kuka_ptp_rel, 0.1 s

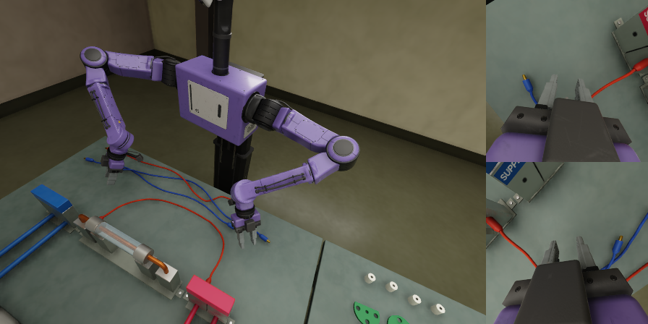R joints 106 49 46 120 34 73 -91, 483 -244 100, 38 -19 -91, -45 -89 0, 37. L joints 132 81 16 133 19 87 -88, 380 391 101, 25 36 -90, 82 -57 0, 37. Torso joints 820. Base. Camera 749 499 876, -64 -31 -70, -53 84 12

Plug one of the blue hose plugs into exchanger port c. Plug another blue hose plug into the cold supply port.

R: PTP_REL {A1 0.24, A2 1.96, A3 -1.36, A4 1.58, A5 -1.83, A6 2.04, A7 2.60}
R: GRIP(37.4)
L: PTP_REL {A1 0.16, A2 1.42, A3 -0.74, A4 0.21, A5 -1.13, A6 2.38, A7 1.99}
